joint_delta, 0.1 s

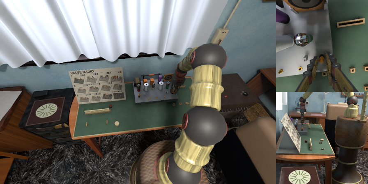R joints 27 28 34 80 1 38 165, 579 -271 97, -1 1 -100, -21 -98 -1, 22. Torso joints 263. Base. Camera 49 171 959, 56 -13 -82, -23 -97 0

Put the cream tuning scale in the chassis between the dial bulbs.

R500497499502500503500500 B500500500
